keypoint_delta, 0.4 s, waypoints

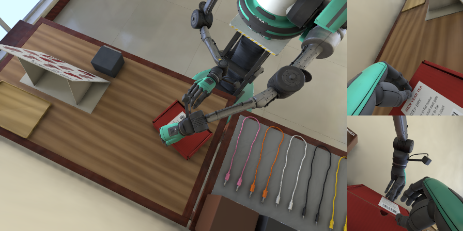R 123 858 355, -51 57 -65, -41 -82 -40, 26, tips 16 26 124, 21 67 125, 4 66 125, -13 67 122, -28 69 109. L 7 877 230, 2 99 11, 97 -4 25, 0, tips 16 -44 124, 21 -53 125, 4 -48 124, -13 -51 121, -27 -53 109. Base. Camera 975, 3 94 34, 100 -3 0

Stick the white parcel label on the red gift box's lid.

R499528499505525537501541533t499501500i500499501m500500500r500500500l500500500 L500506499502499500502499500t501489496i499506498m500501500r500500500l500500500 B500500500
